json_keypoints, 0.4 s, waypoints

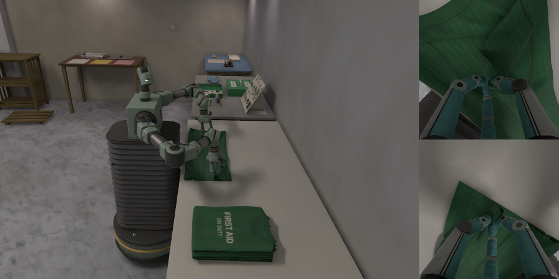R 466 -307 40, 11 0 -99, -99 0 -11, 3, tips 0 -3 147, 6 11 146, -6 12 146. L 403 204 54, 12 0 -99, 99 0 12, 2, tips 0 9 146, 6 -7 145, -5 -7 145. Base. Camera 393 -1780 983, 2 90 -44, 100 -1 2
{"right": {"points": [452.1, -307.5, 159.0, 477.1, -307.1, 41.1, 454.5, -307.2, 38.5], "thumb": [0.0, -3.0, 147.0], "index": [5.6, 10.6, 145.6], "middle": [-6.1, 11.6, 145.5]}, "left": {"points": [388.8, 204.5, 173.7, 413.7, 204.4, 55.8, 391.5, 204.4, 53.2], "thumb": [0.0, 9.2, 146.1], "index": [5.6, -7.4, 144.7], "middle": [-5.4, -7.2, 144.5]}, "base": [0.0, 0.0, 0.000]}

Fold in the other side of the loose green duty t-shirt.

{"right": {"points": [435.1, -307.2, 149.7, 463.2, -306.4, 32.6, 443.5, -306.5, 29.5], "thumb": [0.0, 18.7, 132.9], "index": [1.2, 0.3, 141.1], "middle": [-0.9, 0.1, 141.2]}, "left": {"points": [365.9, 203.3, 159.2, 393.9, 203.4, 42.1, 374.2, 203.4, 39.1], "thumb": [0.0, -5.9, 137.5], "index": [0.4, 0.0, 141.0], "middle": [-0.3, -0.9, 140.9]}}
